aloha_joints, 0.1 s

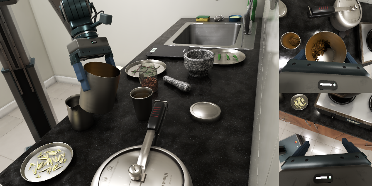R joints 39 13 77 40 -102 117, 719 -253 226, 22 47 -86, 93 -36 4, 110. L joints 20 18 104 14 -93 -139, 640 357 196, 50 6 -86, 54 -80 25, 99. Torso joints 919. Camera 1198 309 472, -83 23 -51, 32 94 -11
[0.344, 0.306, 1.817, 0.238, -1.627, -2.434, 0.90, 0.688, 0.220, 1.342, 0.704, -1.781, 2.046, 1.00, 0.919]

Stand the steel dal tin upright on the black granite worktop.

[0.329, 0.156, 1.742, -0.053, -1.486, -2.599, 0.81, 0.687, 0.221, 1.343, 0.705, -1.782, 2.046, 1.00, 0.920]
